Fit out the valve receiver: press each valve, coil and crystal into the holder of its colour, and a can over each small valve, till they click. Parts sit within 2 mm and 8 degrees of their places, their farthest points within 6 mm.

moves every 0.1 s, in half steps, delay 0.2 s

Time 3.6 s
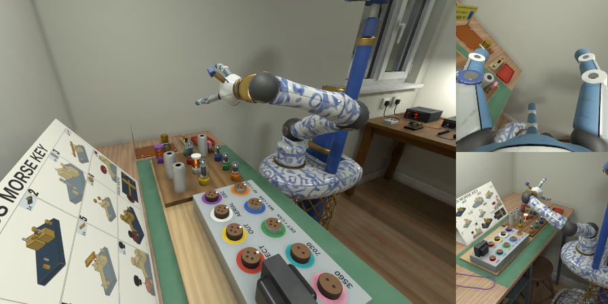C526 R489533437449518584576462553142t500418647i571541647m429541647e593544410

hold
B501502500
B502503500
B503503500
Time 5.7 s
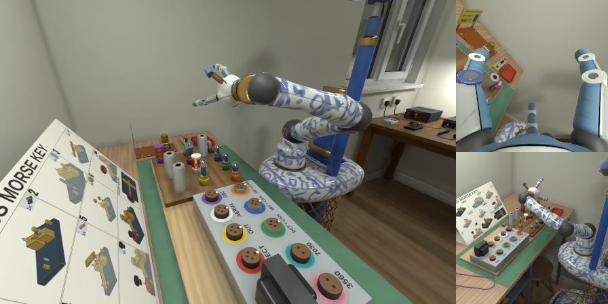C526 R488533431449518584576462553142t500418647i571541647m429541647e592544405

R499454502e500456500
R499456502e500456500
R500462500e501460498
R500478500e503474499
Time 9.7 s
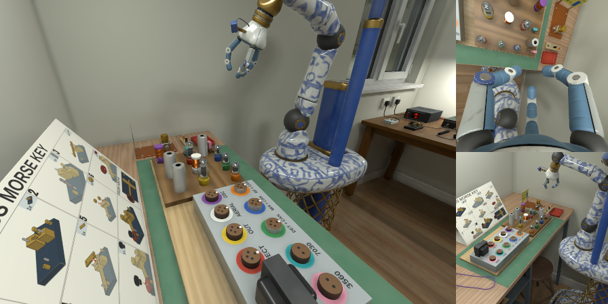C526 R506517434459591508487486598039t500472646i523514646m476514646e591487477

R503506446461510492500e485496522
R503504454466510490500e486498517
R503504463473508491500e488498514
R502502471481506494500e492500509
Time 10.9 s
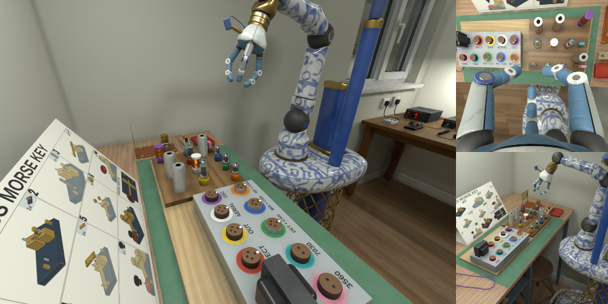C526 R507519415468590470502532595039t500472646i524514646m476514646e586486483

R444536514502504504500
R429546520505504503500
R421552522505506503500
R418554523504508505500
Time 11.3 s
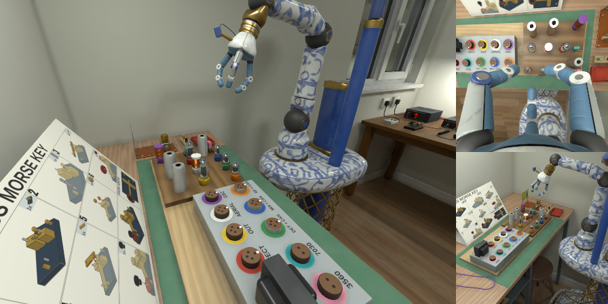C526 R496526418466590473503529596047t500468646i527516646m473515646e581486481

R418554523504508505500
R418556523502508504500
R418556523502508504500
R418556523503508502500
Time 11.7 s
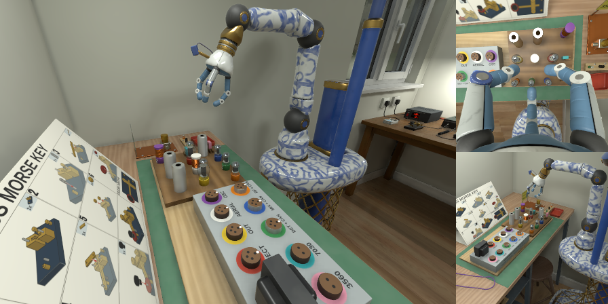C526 R478538423462590478508527596047t500468646i527516646m473515646e571486476

R418558523502508501500
R418558523503508499500
R418556523509508489500
R416556522511510476500
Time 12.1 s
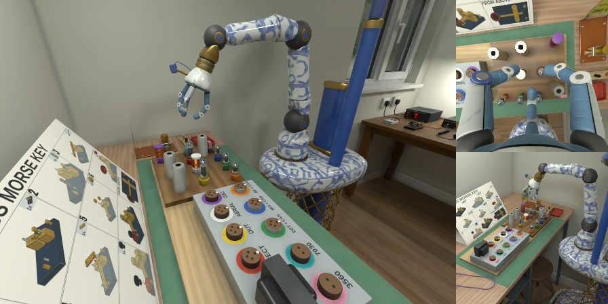C526 R460551428462591483514524596047t500468646i527516646m473515646e557488471

R415560521515508465500
R416562522515508461500
R423562518514506464500
R434558515510504471500
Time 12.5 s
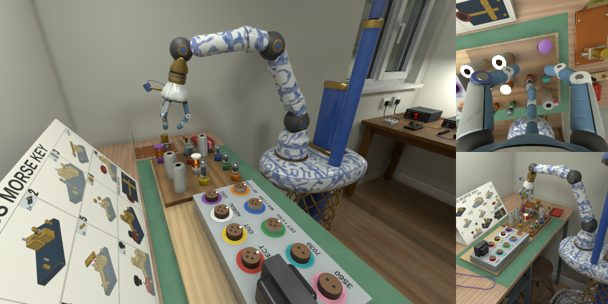C526 R442564433485599495524509597047t500468646i527516646m473515646e528502462

R454548513505504482500
R472536509502502492500
R490518506
hold
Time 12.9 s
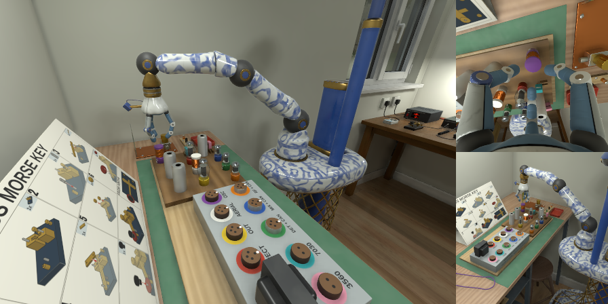C526 R431575435500600500527500596047t500468646i527516646m473515646e508522458

hold
hold
hold
hold
hold
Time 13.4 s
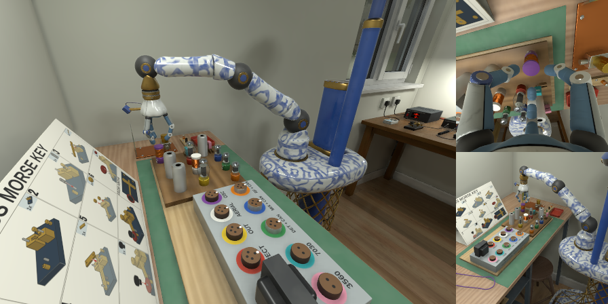C526 R431575436500600500527500596047t500468646i527516646m473515646e508522458

R498494499500488500500
R497492498500472500500
R497500498500456500500
R498508499500444500500
R500512500500440500500
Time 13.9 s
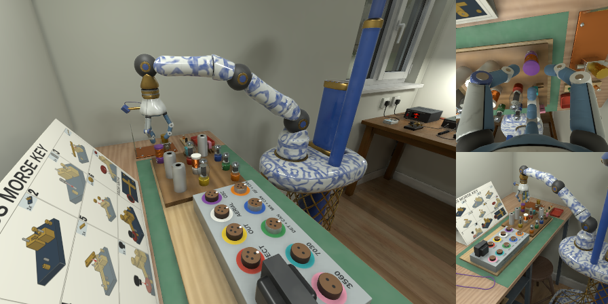C526 R430575435500600500507500600047t500468646i527516646m473515646e507523458

R500514500500442500500
R500512500501454498500
R500510500501468498500
R500506500498484499500
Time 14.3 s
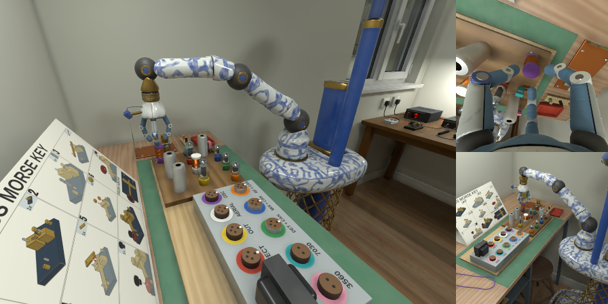C526 R430578435500600500466500594047t500468646i527516646m473515646e507523459

hold
hold
hold
hold
